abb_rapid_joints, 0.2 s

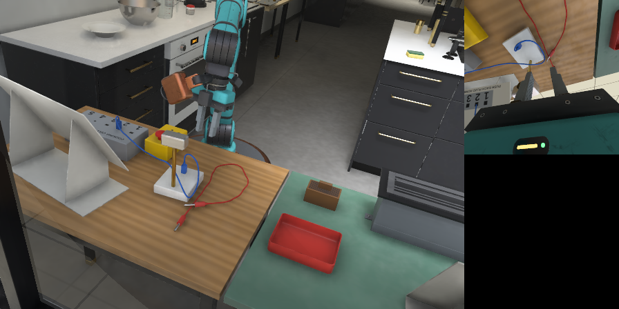R joints -2 6 87 -6 79 30, 757 6 218, 14 -9 -99, 45 89 -2, 34. Base. Camera 1673 103 713, -85 -2 -52, -8 99 11
MoveAbsJ [-2.3,6.4,86.7,-5.6,78.7,29.8], vmax, fine, tool0;
g_MoveTo 33.9;
Set_base [0.0,0.0,0.0];

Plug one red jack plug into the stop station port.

MoveAbsJ [-8.2,8.4,90.2,-16.9,70.2,57.1], vmax, fine, tool0;
Set_base [0.0,0.1,0.0];
